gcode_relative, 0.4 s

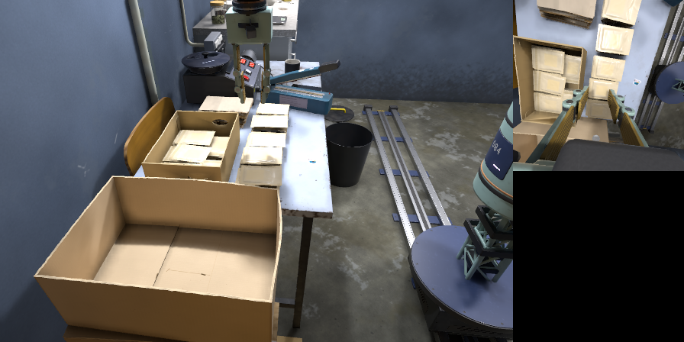R 908 -12 987, -2 -1 -100, -100 -3 2, 52. Base. Camera 774 926 1409, 11 -79 -61, -99 -12 -2

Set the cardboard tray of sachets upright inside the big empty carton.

G91 G1 X51.5 Y50.2 Z-42.2 A-0.4 B0.1 C-0.1 S46.3
